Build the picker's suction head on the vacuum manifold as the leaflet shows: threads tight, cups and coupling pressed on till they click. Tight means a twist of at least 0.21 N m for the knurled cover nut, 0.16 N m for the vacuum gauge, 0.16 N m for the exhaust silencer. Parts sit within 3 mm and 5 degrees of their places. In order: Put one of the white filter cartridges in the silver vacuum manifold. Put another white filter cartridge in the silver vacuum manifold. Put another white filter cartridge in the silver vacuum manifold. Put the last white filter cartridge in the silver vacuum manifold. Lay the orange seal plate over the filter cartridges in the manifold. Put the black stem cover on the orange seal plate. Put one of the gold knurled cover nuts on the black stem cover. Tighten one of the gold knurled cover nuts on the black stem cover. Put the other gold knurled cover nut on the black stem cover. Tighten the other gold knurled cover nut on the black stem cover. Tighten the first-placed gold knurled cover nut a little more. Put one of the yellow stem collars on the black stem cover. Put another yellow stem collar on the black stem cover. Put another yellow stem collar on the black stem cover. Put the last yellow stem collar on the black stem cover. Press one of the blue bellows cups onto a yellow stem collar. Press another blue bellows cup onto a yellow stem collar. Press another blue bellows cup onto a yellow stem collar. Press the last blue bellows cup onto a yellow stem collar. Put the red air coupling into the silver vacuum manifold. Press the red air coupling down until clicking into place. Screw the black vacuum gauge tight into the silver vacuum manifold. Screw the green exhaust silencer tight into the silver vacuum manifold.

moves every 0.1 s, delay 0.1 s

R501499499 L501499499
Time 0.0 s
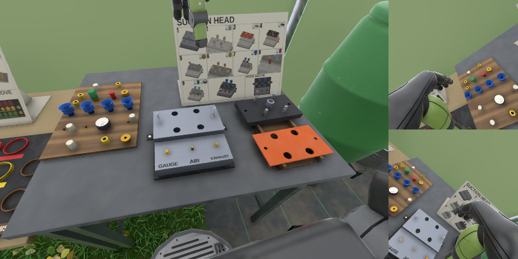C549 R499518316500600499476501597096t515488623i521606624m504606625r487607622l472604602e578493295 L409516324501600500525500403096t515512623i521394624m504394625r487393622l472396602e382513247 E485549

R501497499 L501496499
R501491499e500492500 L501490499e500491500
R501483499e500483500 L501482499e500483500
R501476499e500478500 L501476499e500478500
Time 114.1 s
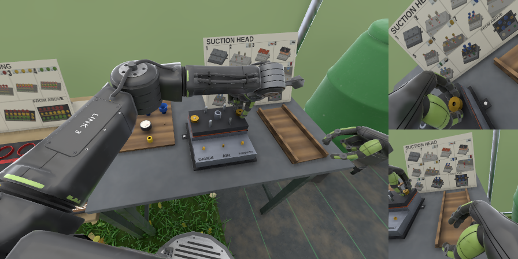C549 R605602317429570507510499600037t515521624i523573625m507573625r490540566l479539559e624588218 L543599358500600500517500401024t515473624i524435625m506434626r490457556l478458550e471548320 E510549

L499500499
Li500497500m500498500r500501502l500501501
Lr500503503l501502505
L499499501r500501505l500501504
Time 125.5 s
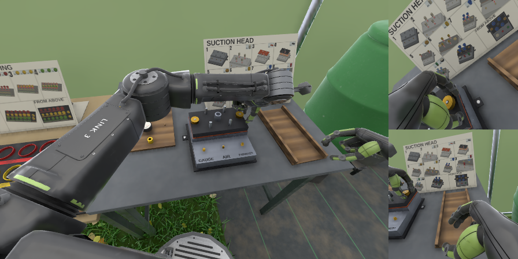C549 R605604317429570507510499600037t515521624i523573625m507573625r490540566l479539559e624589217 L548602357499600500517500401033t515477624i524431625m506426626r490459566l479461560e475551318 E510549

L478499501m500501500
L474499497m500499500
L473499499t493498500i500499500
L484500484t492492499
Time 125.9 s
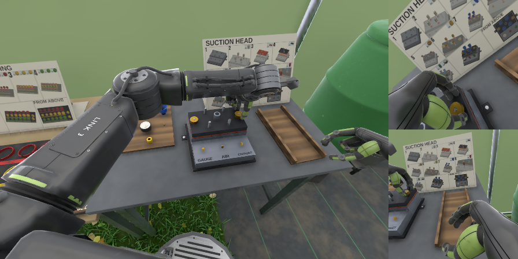C549 R605604317429570507510499600037t515521624i523573625m507573625r490540566l479539559e623589218 L541602361500600500516500401038t521483625i524431625m507430625r490459566l479461560e468552320 E510549

L499500468t494490499e500497501
L513499478t500497500
L520498498t502500500
L526499499i500506499
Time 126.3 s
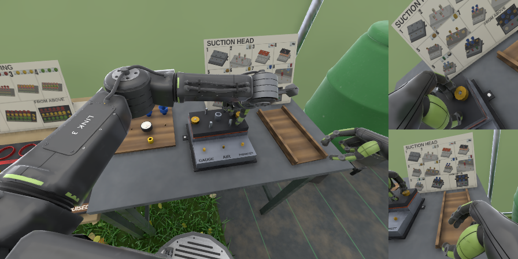C549 R605603317429570507510499600037t515521624i523573625m507573625r490540566l479539559e625589217 L540602354500600501517501402033t513475624i523425626m507430625r490459566l479461560e467552321 E510549

L527499497t501501500i501508499
L516499513i500509499
L503499529m501509499
L486498520i500499500
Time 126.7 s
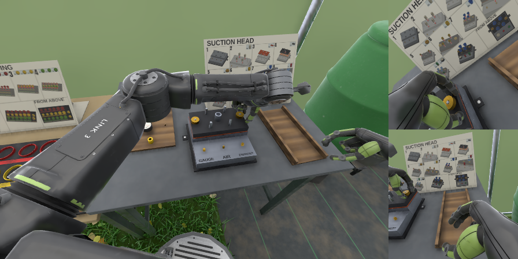C549 R605604317429570507510499600037t515521624i523573625m507573625r490540566l479539559e624589217 L548602357499600500517500401033t515476624i524431625m506426626r490459566l479461560e476552318 E510549

L478498500m500501500
L474499496
L473500498t491501500e478497507
L481500482t485501500
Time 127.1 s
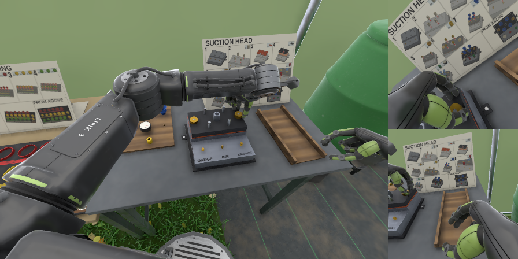C549 R605604317429570507510499600037t515521624i523573625m507573625r490540566l479539559e623589217 L542602361501600501516500401031t529476624i524430625m506430625r490459566l479461560e468552320 E510549

L492500467t477499500
L507499479t486498499
L519499498t498499500
L527499500t503500500i500507499
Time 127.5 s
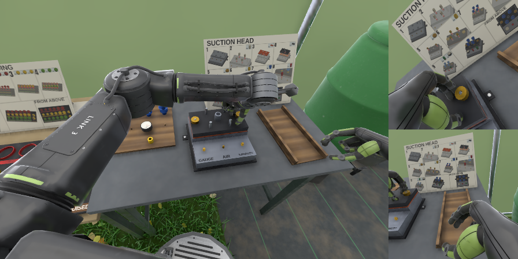C549 R605603317430571507510499600037t515521624i523573625m507573625r490540566l479539559e625589217 L540602354500600501518501402035t511477624i524424626m506430625r490459566l479461560e467552321 E510549

L527500497i500508499
L517499512t502500500i500510499
L505499528
Re500500502 L488499520i500500501m501505499e492497503
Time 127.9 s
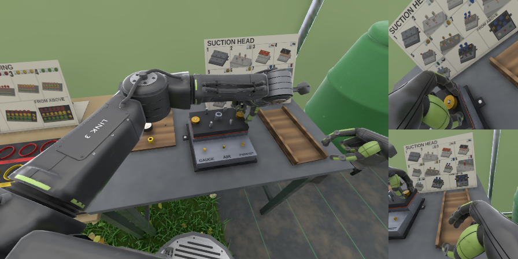C549 R606603317429570507510499600037t515521624i523573625m507573625r490540566l479539559e624589217 L548602357499600500517500401033t514477624i524431625m506426626r490459566l479461560e476552318 E510549

L478499500i500497501m500501500
L474498496
L473499499t493499500
L482500483t490499501
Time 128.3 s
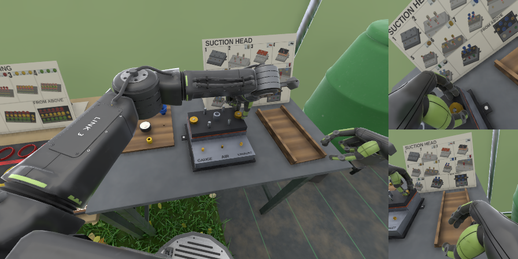C549 R605604317429570507510499600037t515521624i523573625m507573625r490540566l479539559e623589217 L542602361501600501516500401033t527478624i524430626m507430625r490459566l479461560e468552320 E510549

L492500468t484496501
L509499479t491496499
L520499498t497498499
L528499500i500505499
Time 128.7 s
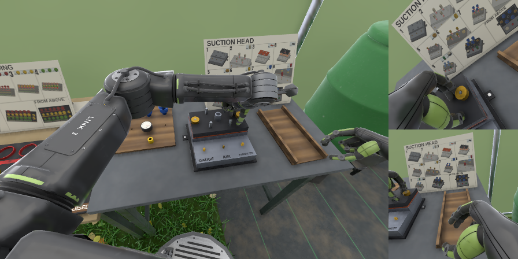C549 R605603317430571507510499600037t515521624i523573625m507573625r490540566l479539559e625589217 L540602354500600501518501402034t515477625i523425626m506430625r490459566l479461560e467553321 E510549

L531499496t502501500i501506499
L518499502t501501500i501509498e515496495
L504499509i501506498e504496499
L490500506i501500500m501509498
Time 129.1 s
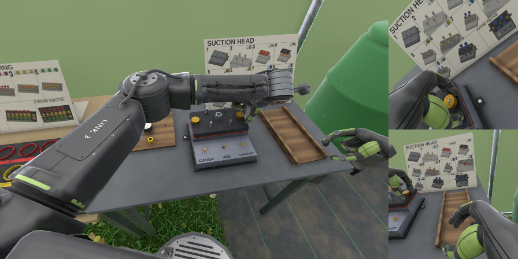C549 R606604317429570507510499600037t515521624i523573625m507573625r490540566l479539559e624589217 L548602356499600501517501402035t515477624i523431625m506423627r490459566l479461560e476552318 E510549

L483500499i500498501
L487500497m500502499
hold
L499499498i500499500
